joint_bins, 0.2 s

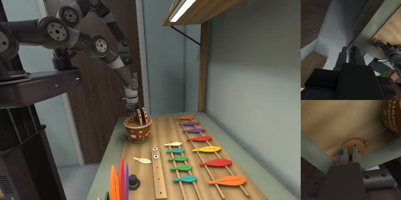R joints -48 79 13 54 0 34 70, 389 181 39, 0 0 -100, -36 -93 0, 13. L joints 38 18 23 105 0 32 -16, 345 414 290, 1 0 -100, 39 -92 0, 24. Torso joints 873. Base. Camera 474 -621 413, 2 96 -30, 100 -5 -6

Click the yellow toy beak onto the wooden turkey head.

128 128 128 128 128 128 127 76 128 128 128 128 128 128 128 65 128 128 128 128
